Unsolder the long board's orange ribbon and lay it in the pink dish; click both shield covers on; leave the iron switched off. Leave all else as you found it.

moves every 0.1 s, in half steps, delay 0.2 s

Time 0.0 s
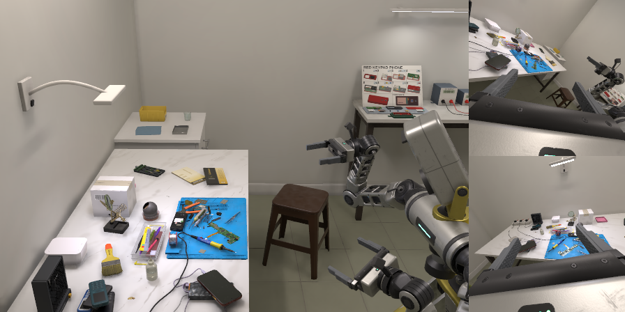C523 R572653619403507477477496597110e628716659 L576676503443507582574462555110e636739450

hold
R500496500 L500496500
R500488500e500488500 L500488500e500488500
R500478500e501478498 L500478500e502478501
R500468500e501470498 L500468500e504468501
R500460500e500460500 L500460500e500460500
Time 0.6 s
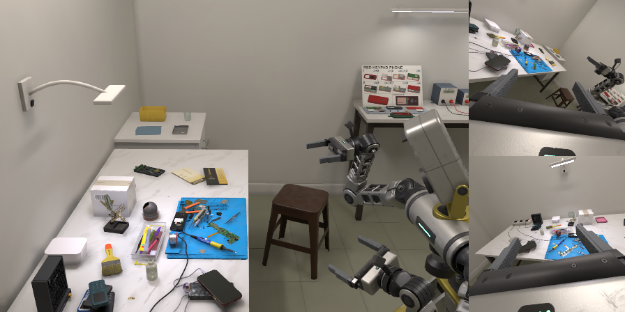C523 R572651619403507477477496597110e628713659 L576674503443507582574462555110e635736450

R500450500e500448506 L500450500e494452498
R500448500e500446506 L500448500e493450495
R500452500e499450504 L500452500e497454497
R500458500e499456502 L500456500e498458499
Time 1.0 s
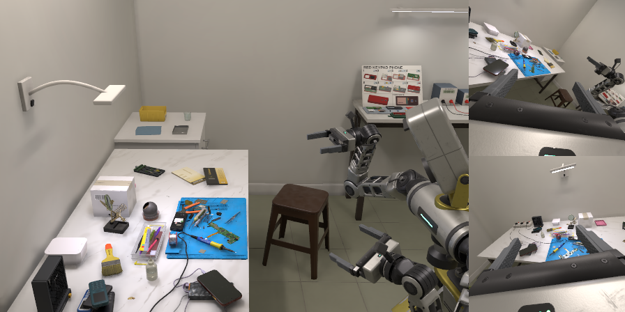C523 R572640619403507477477496597110e628702660 L576663503443507582574462555110e634726450

R500462500e501462498 L500462500e502462501
R500462500e501462498 L500462500e502462501
R500458500e500460500 L500460500e500460500
R500460500e498462499 L500460500e502462501
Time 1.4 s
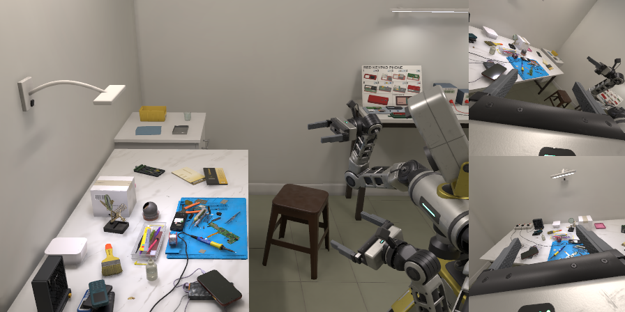C523 R572631619403507477477496597110e628693660 L576654503443507582574462555110e634717450

R500462500e499462497 L500460500e502460501
R500460500e501462498 L500460500e502460501
R500456500e500456500 L500458500e500458500
R500458500e500458500 L500458500e500460500
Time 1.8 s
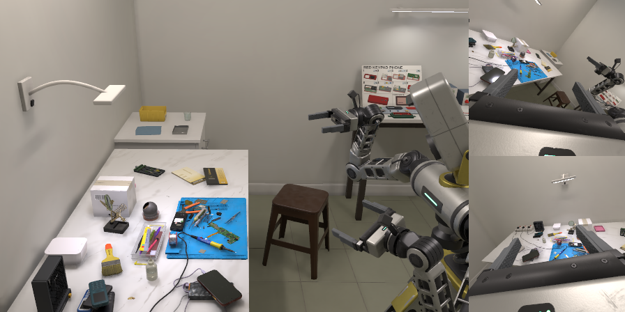C523 R572623619403507477477496597110e628687660 L576646503443507582574462555110e634710450

R500460500e500460500 L500460500e500460500
R500462500e500462500 L500462500e500462500
R500462500e500462500 L500462500e500462500
R500462500e500462500 L500462500e500462500
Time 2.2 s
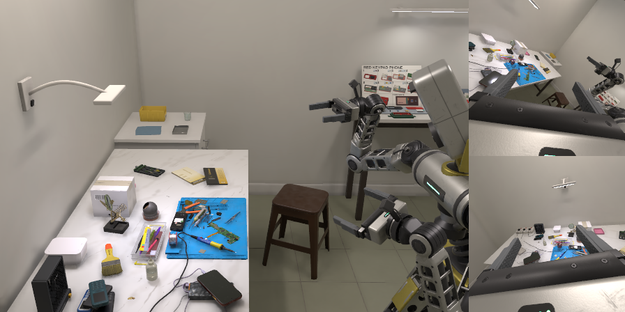C523 R572613619403507477477496597110e628675660 L576636503443507582574462555110e634699450

R500466500e501466498 L500464500e504464501
R500474500e501476492 L500472500e511470506
R500484500e499488491 L500484500e509482505
R500494500
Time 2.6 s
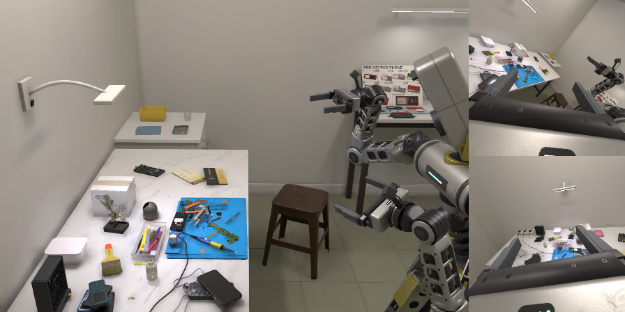C523 R572605619403507477477496597110e628668659 L576628503443507582574462555110e635691450

hold
hold
hold
hold
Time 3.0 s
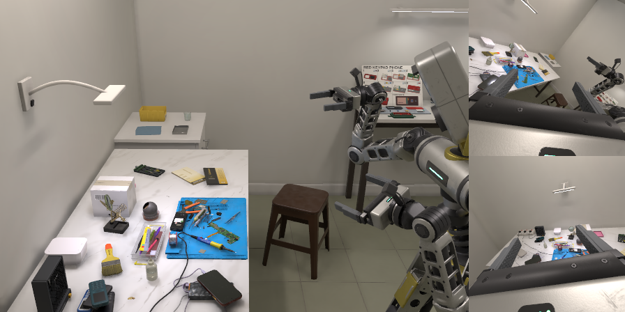C523 R572605619403507477477496597110e628668659 L576628503443507582574462555110e636690450

hold
B501500496
B504500489
B506500482
B508500476
R502500501 B510500470
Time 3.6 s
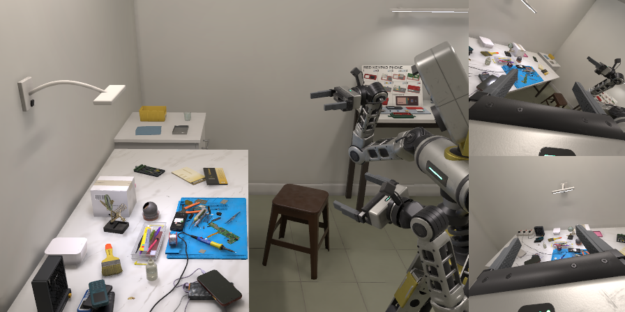C523 R573605620403507478478496597110e629667660 L575628504444507583575462554110e633690451

B512499464
L499500502 B514499458
R499500502 B516499452
B518500447
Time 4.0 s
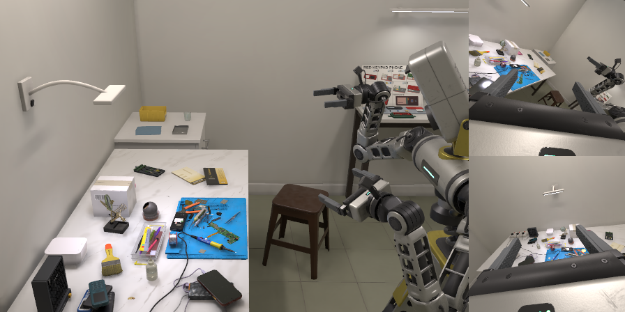C523 R576605631401507489489496599110e637668664 L566628515453507588580462546110e616690457

B519499442
B520499438
R501500503 B522499433
L499500502 B524498429
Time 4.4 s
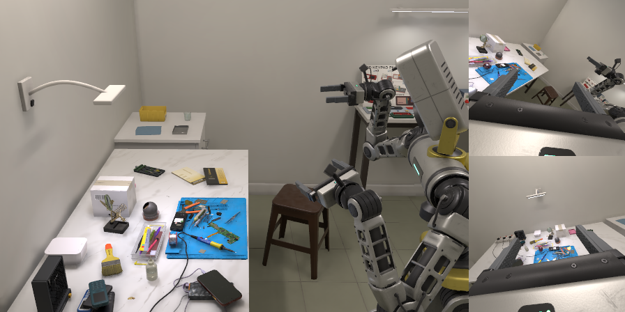C523 R584605646400507506505496600110e651668669 L555628534469507595587462531110e593690469

B525498426
B525498424
B526498422
B526498420
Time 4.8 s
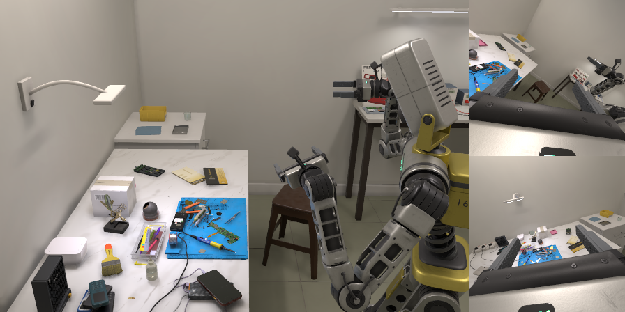C523 R598605665404507528527496596110e668668672 L544628562491507599592462511110e567690490

B527498418
R502500501 B527498417
B527498417
B527498417
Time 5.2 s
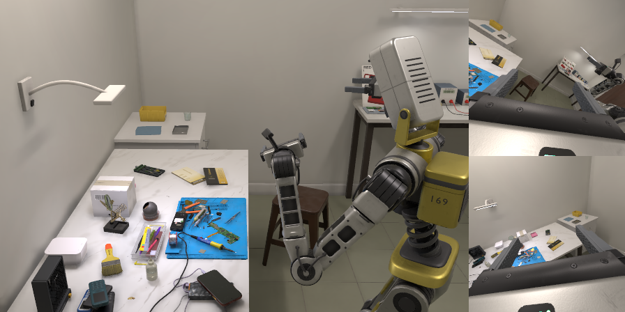C523 R619605680414507551550496586110e688668670 L541628594516507599592462488110e545690519

B527498418
B527498419
B526498421
B525498424
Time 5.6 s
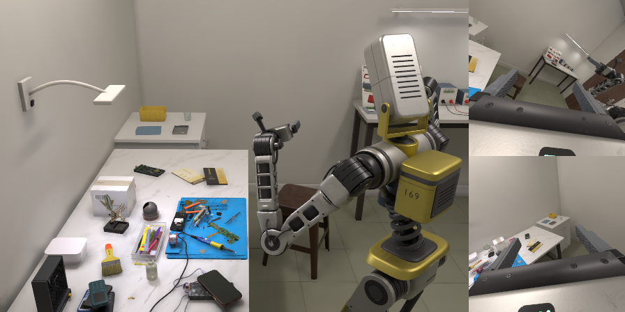C523 R640605690427507568568496573110e703668665 L545628623537507593587462468110e533690545

B525498427
B524499430
B522499433
B520499438
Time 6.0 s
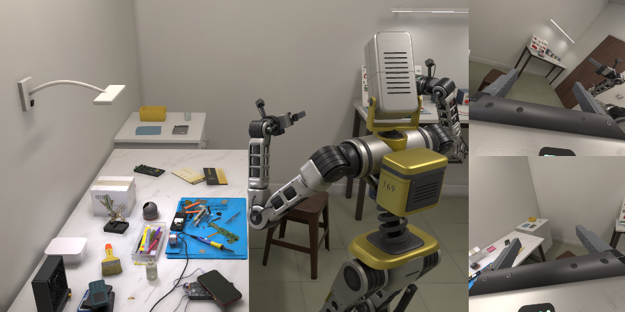C523 R666605695448507585585496552110e723668653 L557628655560507580575462446110e525690587

R500500500 B519499443
B517499447
L498500499 B516499452
B514499458
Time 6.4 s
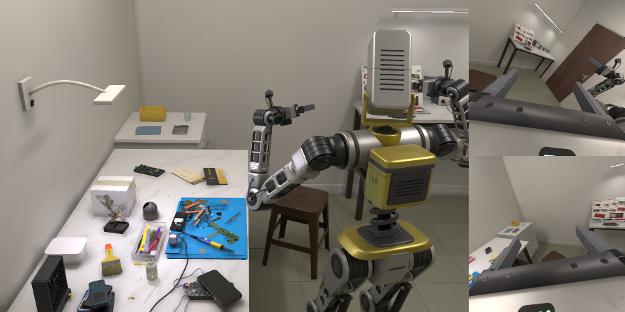C523 R686605694465507593593496536110e733668643 L571628676574507567564462433110e527690613

B512500464
B509500471
R498498499 B507500477
B506500483
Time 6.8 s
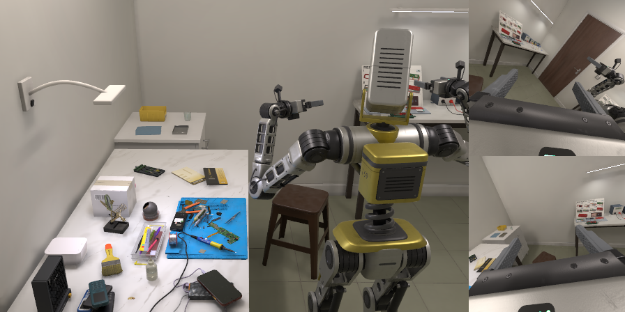C523 R698605692477507597597496524110e738668636 L582628688582507557555462426110e530690629

R497500501 L498500499 B504500489
hold
B501500503
B502500509
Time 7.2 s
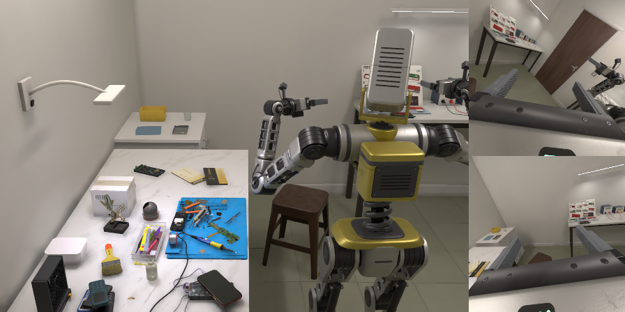C523 R702605691481507598598496519110e740667633 L586628692584507553552462423110e531690634

L500500500 B504500515
B505500521
L498500499 B507500527
B508500533
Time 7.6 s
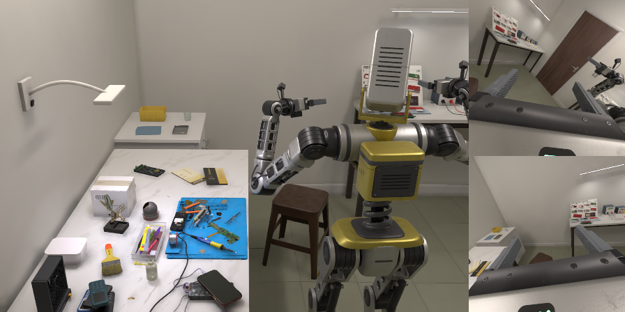C523 R699605694478507597597496522110e738667640 L583628691582507556554462425110e529690632

R499500502 B510500539
B511501544
R499500502 B512501549
B513501554
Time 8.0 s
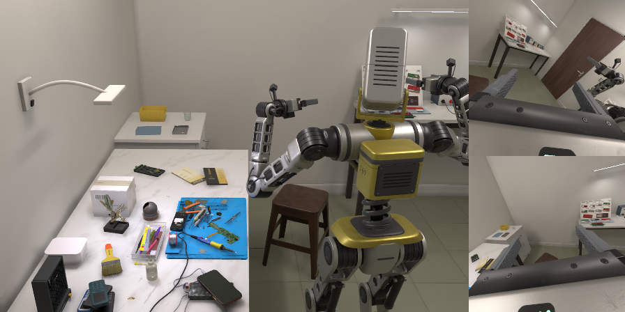C523 R687605705467507594594496533110e731667657 L572628690576507565562462432110e524690624

B515501558
B516501562
B517501567
R498500499 L498500499 B517501571
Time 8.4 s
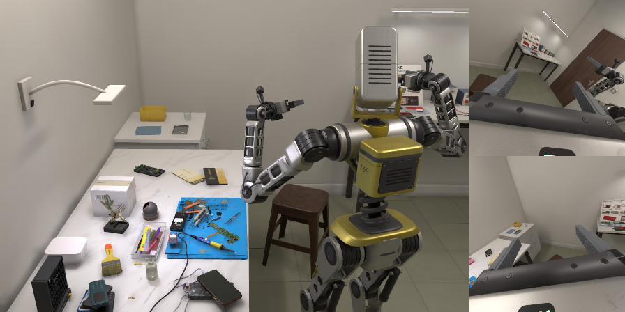C523 R665605721452507587587496548110e716667681 L554628685564507577573462443110e519690613

B518501574
B519501576
B520501578
B520502580
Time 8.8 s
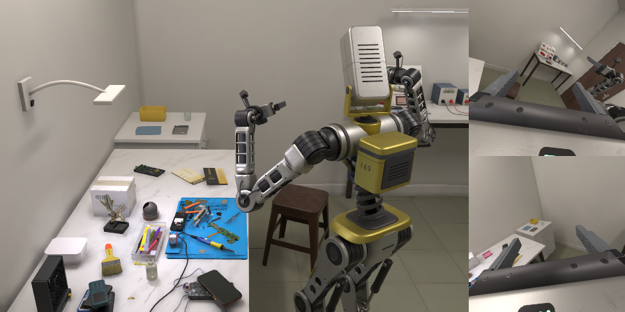C523 R634605734434507575574496567110e692667708 L534628675545507589584462461110e516690596

B520502582
B520502583
B521501584
B521501584
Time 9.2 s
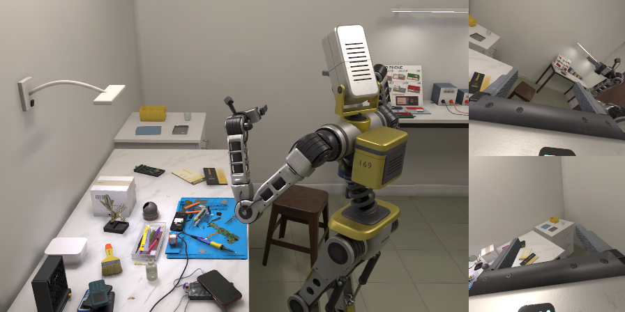C523 R596605741417507556556496583110e659667730 L514628659522507597591462483110e516690578

L500500500 B521501583
B520502582
B520502581
B520502580
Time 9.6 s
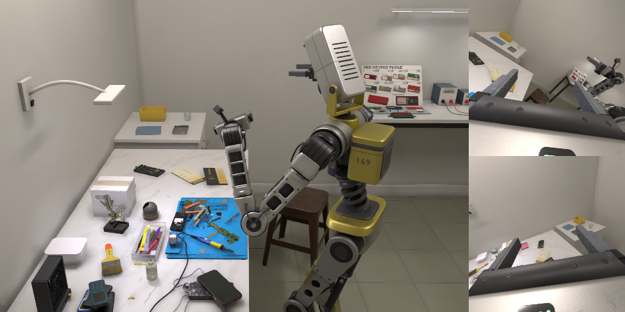C523 R562605739407507536535496593110e631667741 L500628641499507600592462504110e519690564

B519501577
B518501575
B518501572
B517501568
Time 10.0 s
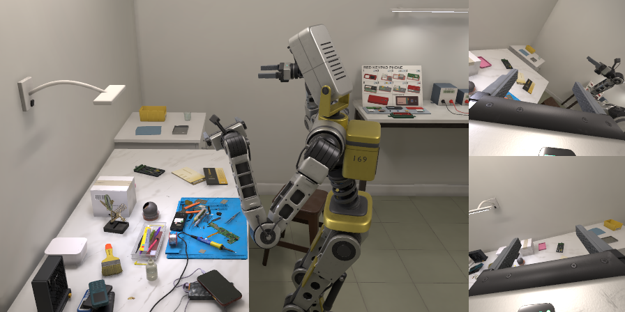C523 R525605728401507512512496599110e592667747 L490628617475507596589462526110e528690548

B516501564
B515501560
B514501556
B513501552
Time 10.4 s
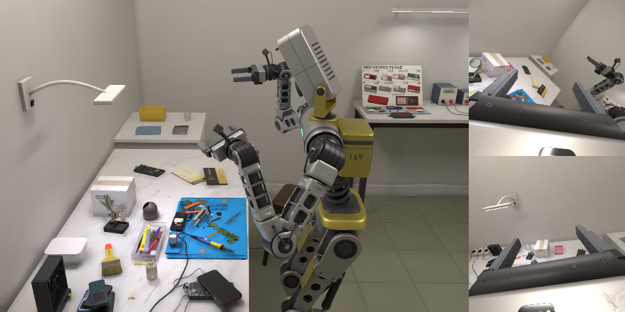C523 R495605709401507488488496599110e551667742 L486628593453507588580462546110e540690534

B512500547
R502500501 L499500502 B510500541
B509500535
B507500529
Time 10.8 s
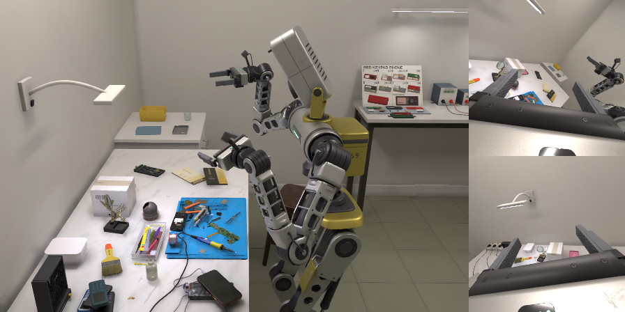C523 R479605695404507475474496597110e533667737 L486628579441507580573462557110e547690528

B506500524
B504500518
R501500503 L499500502 B503500511
B501500505
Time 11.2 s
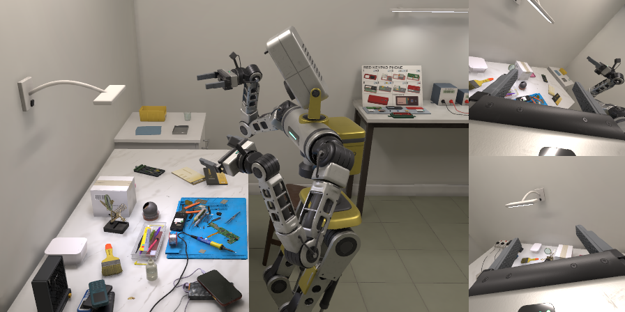C523 R469605684407507465465496593110e518667730 L488628569433507574567462564110e553690524

hold
hold
hold
L500500500
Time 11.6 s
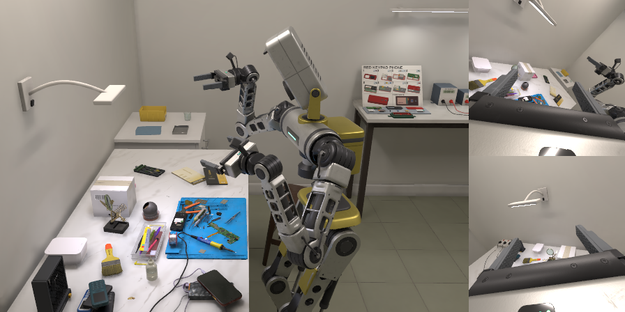C523 R467605682407507464463496593110e517668730 L488628568432507573566462565110e554690524

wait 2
R493506497503494499460
R482514495504488500460
R469526492507480498460
R460536487511474498460
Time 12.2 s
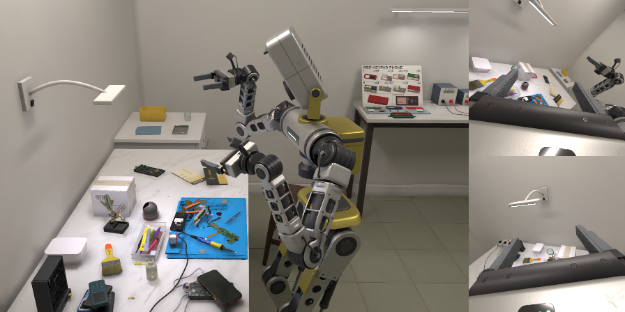C523 R466606682408508461460495592090e517670728 L488628568432507573566462565110e554690524

R453546482513470499465
R452554480514466497500
R459564474514466497500
R468570466515466499500
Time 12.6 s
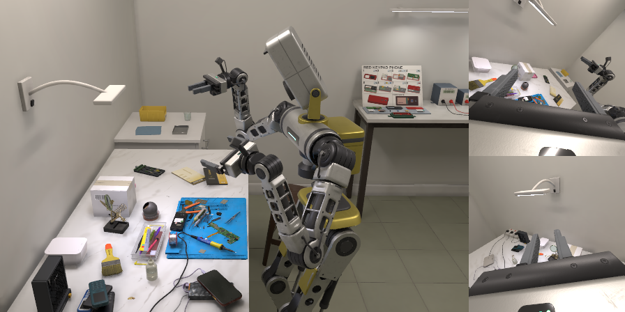C523 R457614679419513444442488581030e518676724 L488628568432507573566462565110e554690524

R481576459515466499500
R493582452514466497500e507530477
R506584445514466497500e509530476
R516584440516466498500e514526480
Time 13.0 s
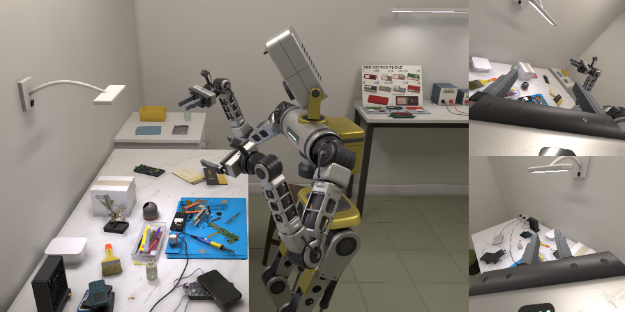C523 R451630670436522426423481561030e520683719 L488628568432507573566462565110e554690524

R526582437516466498500e515524482
R534580438514466497500
R538578440514466497500
R539574442514466497500
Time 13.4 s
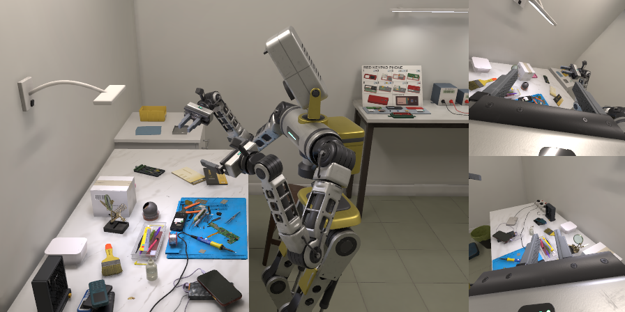C523 R455647659455530416411477540030e522687716 L488628568432507573566462565110e554690524

R538572446516466498500
R533570448516466498500
R524570454514466497500e488508481
R516568457514466497500e481506476
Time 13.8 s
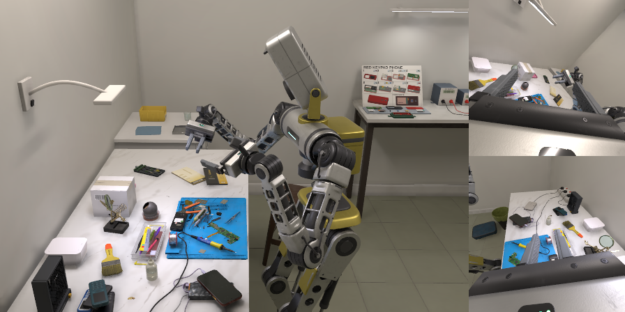C523 R463663646479541411404476513030e524690713 L488628568432507573566462565110e554690524

R509568460514466497500e475500476
R505568464514466497500e471496474
R503570463516468498500e466496470
R501570464515468499500e464494465
